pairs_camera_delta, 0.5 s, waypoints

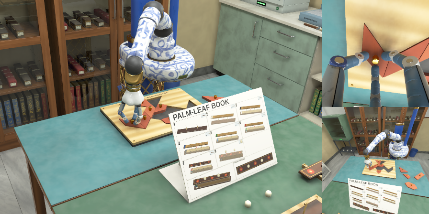R -122 56 1518, -7 87 49, 97 -5 22, 28, tips 0 -23 146, 19 11 146, -18 10 146. Base. Camera 849, 4 -87 -50

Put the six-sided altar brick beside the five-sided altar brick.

position x=+0 y=-7 z=-4 grip=+4 thumb thumb_x=+0 thumb_y=-2 thumb_z=+0 index index_x=+1 index_y=+1 index_z=+0 middle middle_x=-2 middle_y=+1 middle_z=+0 | base forward=+0 left=+0 turn_left=+0.0
